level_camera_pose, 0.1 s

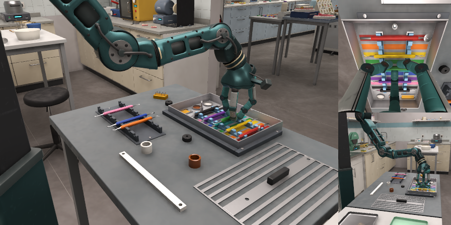R 191 357 755, 0 100 0, -99 0 -11, 13, tips 0 -14 152, 13 7 151, -14 8 152. Base. Camera 402, -1 42 91, 100 2 0
R548589439500600500401500489013t500500500i500500500m500500500 B500500500

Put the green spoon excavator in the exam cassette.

R548590439501600500401501489000t500501499i499499499m503498498
